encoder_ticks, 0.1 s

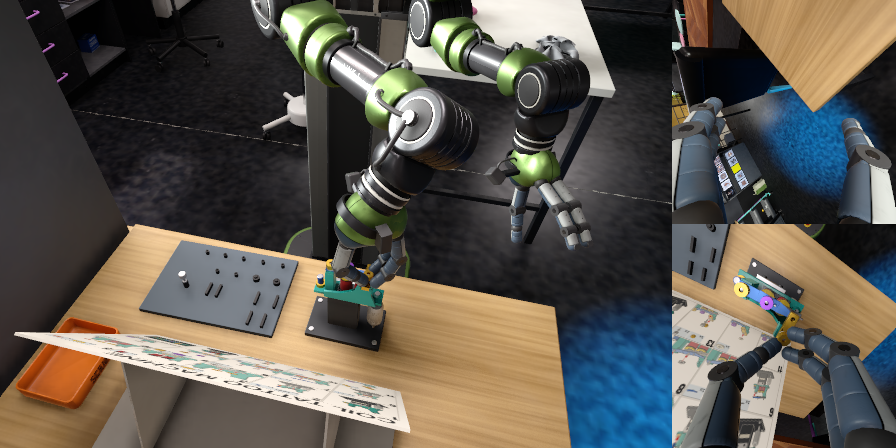R joints -42 40 51 -37 -97 -83, 572 139 1039, -3 5 -100, -52 85 5, 2, tips 0 -11 145, 12 12 147, -12 4 145. L joints 29 -16 118 0 -97 0, 413 404 1009, 61 33 -72, -63 -34 -70, 126, tips 0 75 145, 12 -74 147, -12 -74 147. Torso joints 816. Base. Camera 952 165 1533, -68 -13 -72, -20 98 1
1573,2507,2628,1631,945,1109,2,0,-11,145,12,12,147,-12,4,145,2376,1861,3390,2047,940,2045,126,0,75,145,12,-74,147,-12,-74,147,816,0,0,2048

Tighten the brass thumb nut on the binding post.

1586,2577,2499,1691,838,1371,0,0,-2,141,12,4,144,-12,1,144,2377,1861,3390,2047,940,2044,126,0,75,145,12,-74,147,-12,-74,147,816,0,0,2048
